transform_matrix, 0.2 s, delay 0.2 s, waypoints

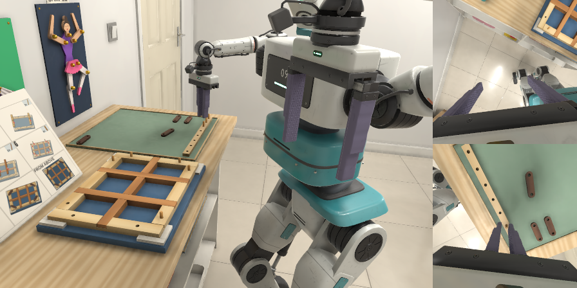R 173 -521 79, 0 1 -100, 37 -93 0, 19. L 300 322 313, 0 0 -100, 0 -100 0, 128. Base. Camera 634 703 537, -36 -84 -41, -92 38 3
right matrix: 0.930 0.367 0.005 0.173 0.367 -0.930 0.006 -0.521 0.007 -0.003 -1.000 0.079; gripper: 0.019
left matrix: 1.000 0.002 0.001 0.300 0.002 -1.000 -0.001 0.322 0.001 0.001 -1.000 0.313; gripper: 0.128
base: 0.000 0.000 0.000

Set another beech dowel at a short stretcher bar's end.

right matrix: 0.929 0.369 0.001 0.163 0.369 -0.929 0.003 -0.533 0.002 -0.002 -1.000 0.065
left matrix: 1.000 0.002 0.001 0.300 0.002 -1.000 0.000 0.322 0.001 0.000 -1.000 0.313
